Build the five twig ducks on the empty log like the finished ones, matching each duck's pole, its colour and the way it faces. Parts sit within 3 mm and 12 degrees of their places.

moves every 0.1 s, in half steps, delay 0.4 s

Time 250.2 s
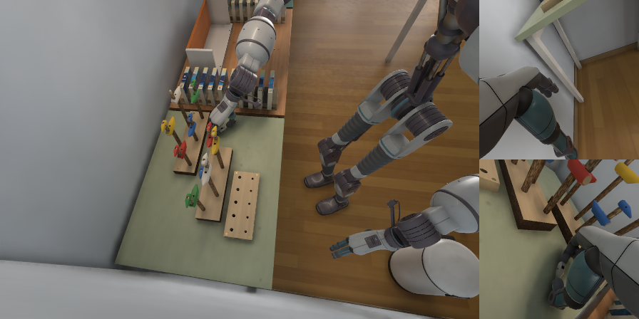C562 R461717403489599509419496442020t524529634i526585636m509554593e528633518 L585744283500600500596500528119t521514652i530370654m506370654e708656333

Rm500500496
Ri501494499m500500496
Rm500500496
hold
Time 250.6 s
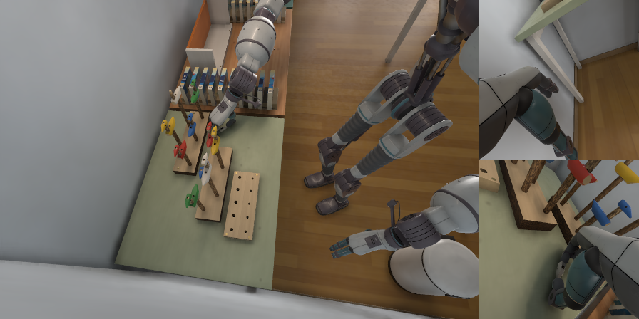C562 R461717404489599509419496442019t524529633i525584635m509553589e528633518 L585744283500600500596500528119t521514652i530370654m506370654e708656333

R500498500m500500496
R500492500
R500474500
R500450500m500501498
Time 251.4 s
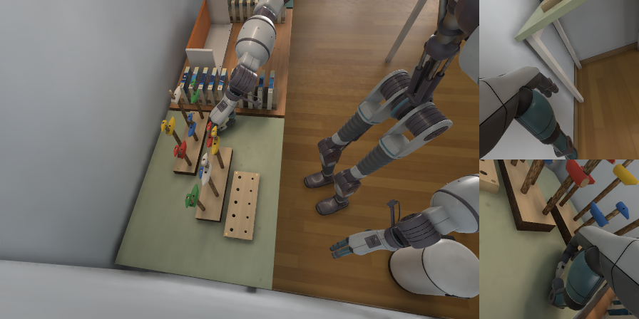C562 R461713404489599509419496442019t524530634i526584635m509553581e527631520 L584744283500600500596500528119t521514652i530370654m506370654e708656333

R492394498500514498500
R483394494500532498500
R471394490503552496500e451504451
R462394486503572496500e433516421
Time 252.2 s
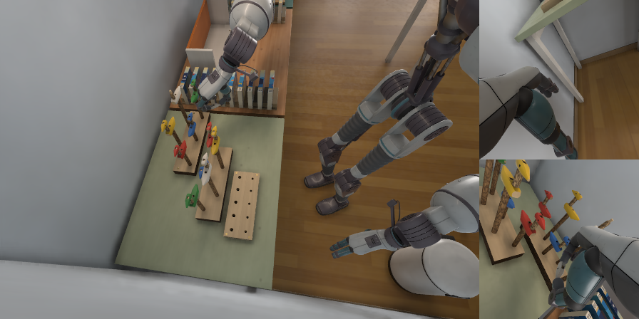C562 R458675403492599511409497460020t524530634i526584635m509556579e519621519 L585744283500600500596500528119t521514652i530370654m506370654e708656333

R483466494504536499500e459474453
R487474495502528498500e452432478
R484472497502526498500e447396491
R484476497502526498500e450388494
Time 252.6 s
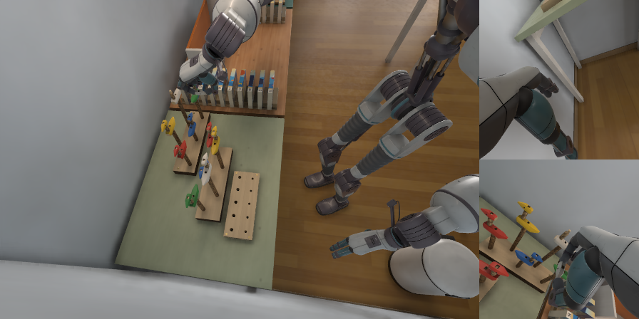C562 R449652400502599512402500520020t524530634i526584635m509556579e502625495 L584744283500600500596500528119t521514652i530370654m506370654e708656333

R484474497500528498500e457392489
R482478496498534498500e459392479
R478480496498542498500e460392467
R473482494498548498500e464398458
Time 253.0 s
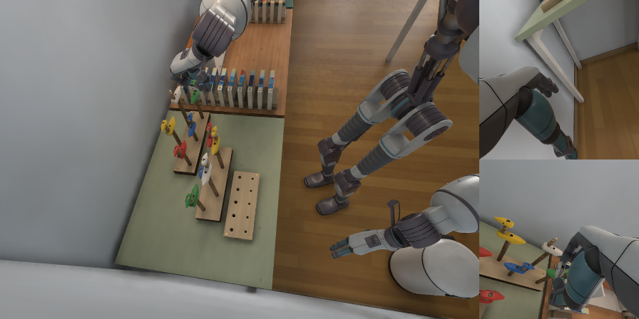C562 R446648400506599513407500538020t524530634i526584635m509556579e495613492 L585744283501600500596499528119t521514652i530370654m506370654e708656333

R469484493498556498500e468406448
R463492492498570498500e468412436
R457498491496582497500e470422426
R455504491496588497500e477428424
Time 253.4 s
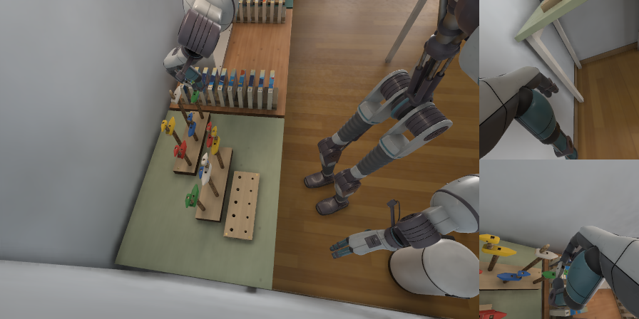C562 R442643399510599510422501563020t524530634i526584635m509556579e484585486 L585744283500600500596500528119t521514652i530370654m506370654e708656333

R457502491496584499500e483432427
R465504493498574500500e489438436
R475508495498556500500e492452449
R484504497498534500500e496466469
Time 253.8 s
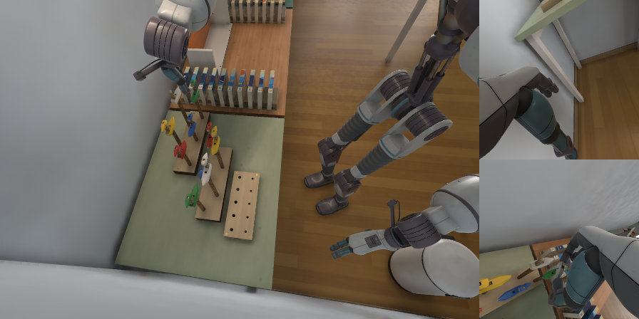C562 R436642397514599503456504590020t524530634i526584635m509556579e480573476 L585744283501600500596499528119t521514652i530370654m506370654e708656333

R492500498500516502500e499482485
Re499494494
R498500500500500500500
R500500500
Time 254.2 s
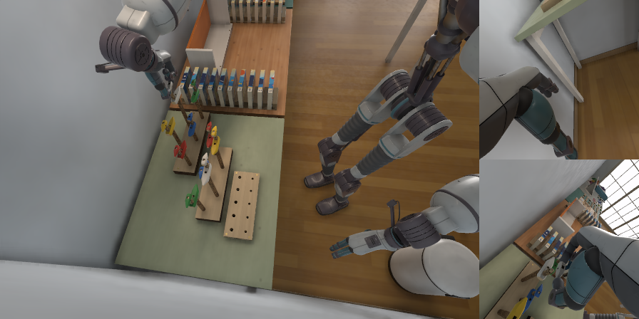C562 R428643395514599494508505600020t524530634i526584635m509556579e477560463 L585744283501600500596499528119t521514652i530370654m506370654e708656333

hold
hold
hold
R500504500500502500500
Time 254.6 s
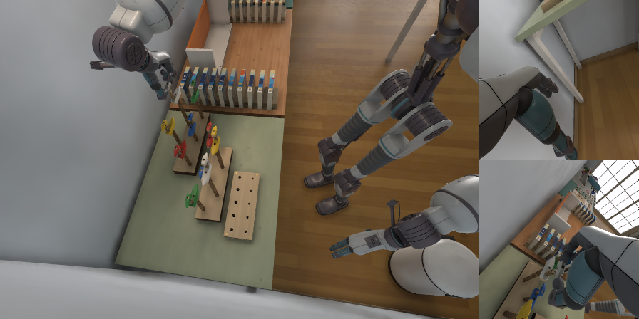C562 R427643395513599492515506599020t524530634i526584635m509556579e477558461 L584744283500600500596500528119t521514652i530370654m506370654e708656333

R500508498500504502500e499496496
R498512498500504502500e498492491
R498512498500504502500e500490492
R500512500500502500500e499494494
R500510500e499494494
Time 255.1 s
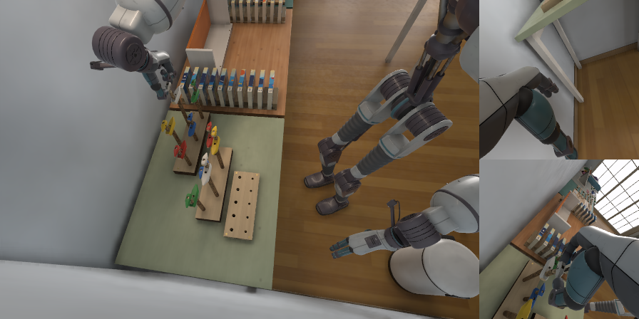C562 R427644395513599492516506599020t524530634i526584635m509556579e477558461 L585744283500600500596500528119t521514652i530370654m506370654e708656333

R500512500e499498496
R500510500
R500510500
R500510500
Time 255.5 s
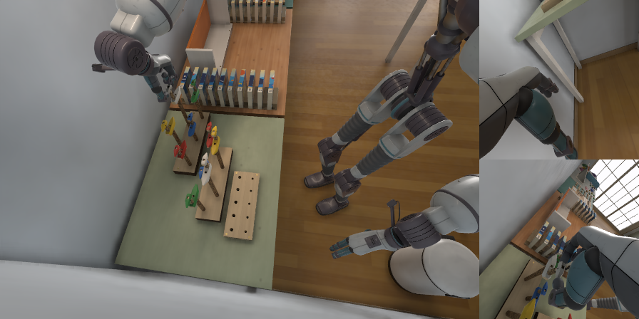C562 R427646395511599492518506598020t524530634i526584635m509556579e477556460 L584744283500600500596500528119t521514652i530370654m506370654e708656333

hold
hold
hold
Rt500503498i500497499
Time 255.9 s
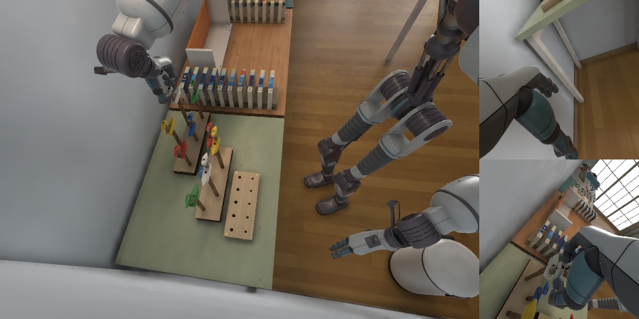C562 R427649395512599492518506598020t524530634i526584635m509556579e476557459 L585744283500600500596500528119t521514652i530370654m506370654e708656333

R500498500t500501500i500499500
Rt500499500i500501500
hold
Rt500498500i500501500
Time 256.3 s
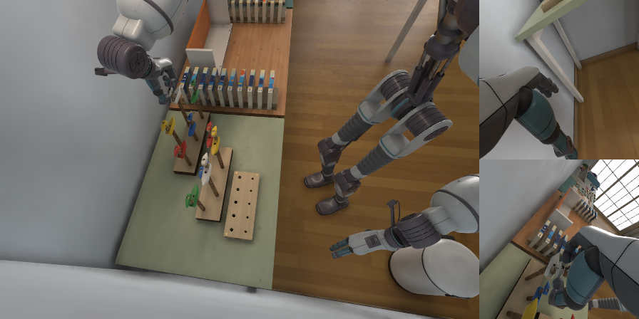C562 R427649395512599492518506598020t524530634i526584635m509556579e476557459 L584744283500600500596500528119t521514652i530370654m506370654e708656333

Ri500501500
R502488500t500495500i499505500e503478496
R503472505i499506500m500499506e507456497
R512440519493500505500t500497499m500498509e517442538
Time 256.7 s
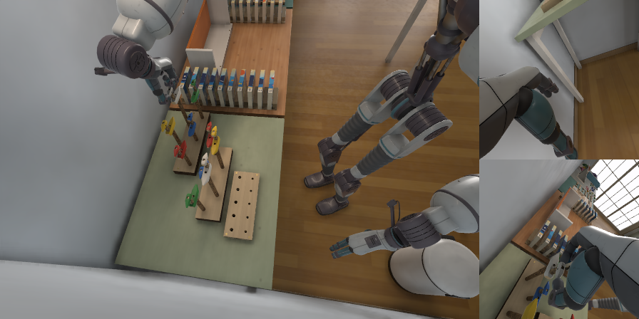C562 R427649395512599492518506598021t524529634i525585635m509556579e476557459 L585744283500600500596500528119t521514652i530370654m506370654e708656333

R524418542486502509500m500498509e529442588
R538400573478504516500m500500507e548444641
R548398594472504519500m500500505e568454672
R548404592472502517500m500500504e578466665
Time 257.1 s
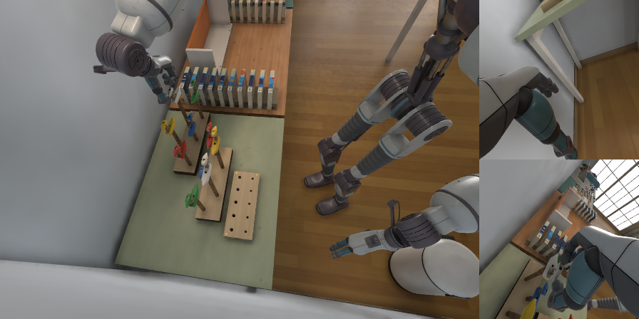C562 R427645395511599491518506598028t524524634i525590635m509555582e478550461 L584744283500600500596500528119t521514652i530370654m506370654e708656333

R542416574477502514500
R524438542486502509500
R509468516
R498488500
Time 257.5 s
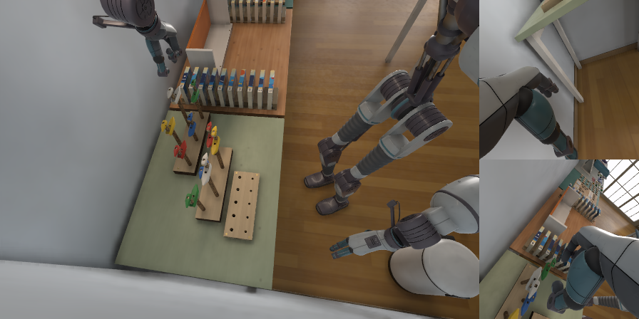C562 R435625409499597475518524595028t524524633i524592635m509554591e491540492 L584744283500600500596500528119t521514652i530370654m506370654e708656332

R496496497500500498500
hold
hold
hold
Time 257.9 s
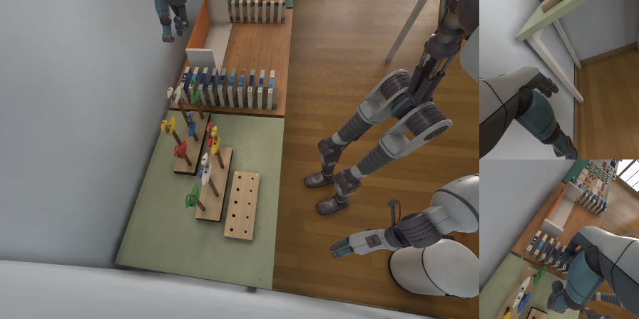C562 R439614417493594467517534593028t524524633i524592635m509554592e497539503 L585744284500600500596500528119t521514652i530370654m506370654e708656333

hold
R498500500
R498500500
hold
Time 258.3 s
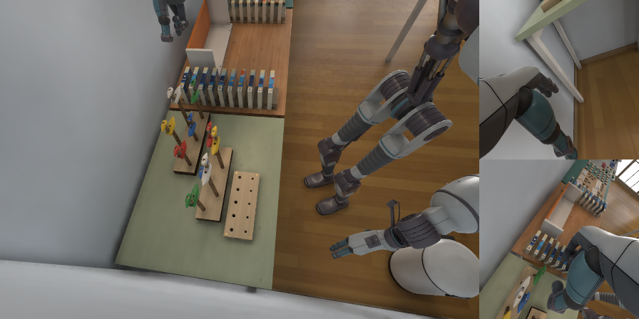C562 R439614417494594467517534593028t524524633i524592635m509554592e497538503 L585744283500600500596500528119t521514652i530370654m506370654e708656333

hold
hold
hold
hold
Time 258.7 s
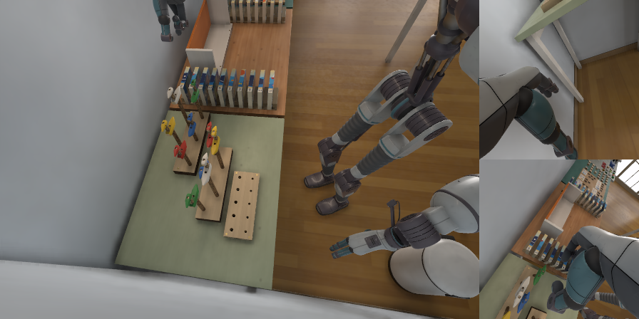C562 R439614417494594467517534593028t524524633i524592635m509554592e497539503 L584744283500600500596500528119t521514652i530370654m506370654e708656333

hold
hold
hold
hold
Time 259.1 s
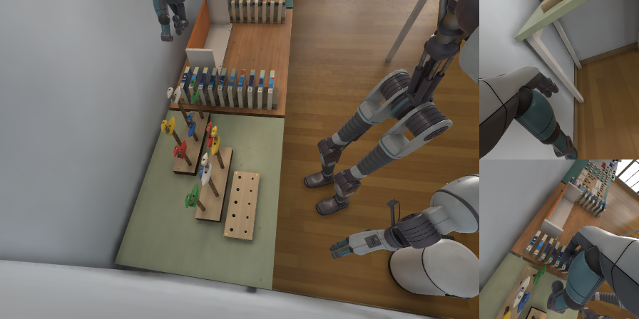C562 R439614417494594467517534593028t524524633i524592635m509554592e497538503 L585744283500600500596500528119t521514652i530370654m506370654e708656333

hold
hold
hold
hold
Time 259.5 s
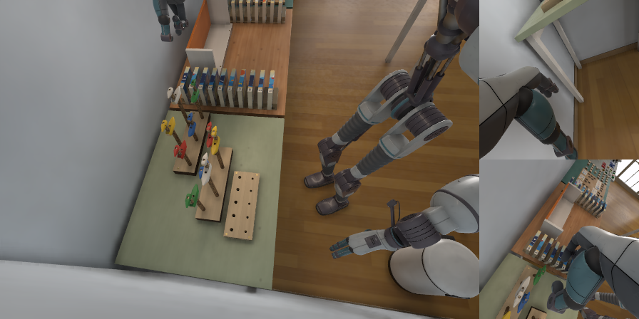C562 R439614417494594467517534593028t524524633i524592635m509554592e497538503 L585744283500600500596500528119t521514652i530370654m506370654e708656333

done
